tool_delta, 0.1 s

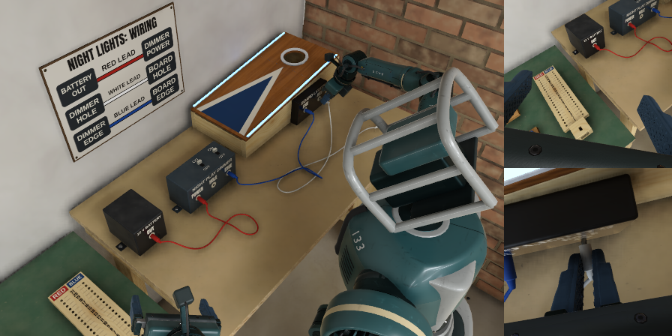R 255 1034 1364, -31 91 28, 65 -1 76, 11. L -143 764 424, -32 50 81, 92 36 14, 110. Base. Camera 1088, 0 71 70, 100 0 0

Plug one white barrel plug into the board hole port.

R511501505500501500489 L500500501 B500500500
